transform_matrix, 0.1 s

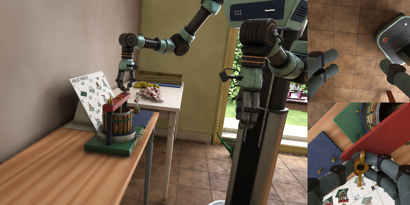R 448 -437 1001, 0 1 -100, 99 14 1, 10, tips 0 -14 145, 12 14 146, -12 14 146. L 444 211 1040, 0 0 -100, -68 -73 0, 56, tips 0 38 145, 12 -36 147, -12 -36 147. Base. Camera 1022 540 1228, -59 -76 -25, -80 60 7
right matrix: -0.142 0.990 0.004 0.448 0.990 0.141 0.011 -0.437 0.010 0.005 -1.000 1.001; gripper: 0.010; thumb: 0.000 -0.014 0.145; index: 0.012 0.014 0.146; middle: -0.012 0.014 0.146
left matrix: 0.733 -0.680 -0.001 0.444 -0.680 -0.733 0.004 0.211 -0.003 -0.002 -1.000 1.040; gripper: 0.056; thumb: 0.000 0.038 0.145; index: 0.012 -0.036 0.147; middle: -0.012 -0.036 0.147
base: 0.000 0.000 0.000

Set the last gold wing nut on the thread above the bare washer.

right matrix: 0.298 0.954 0.007 0.448 0.954 -0.298 0.009 -0.436 0.010 0.004 -1.000 1.001; gripper: 0.000; thumb: 0.000 -0.001 0.139; index: 0.012 0.004 0.142; middle: -0.012 0.005 0.143
left matrix: 0.733 -0.681 -0.001 0.444 -0.681 -0.733 0.004 0.211 -0.003 -0.002 -1.000 1.040; gripper: 0.057
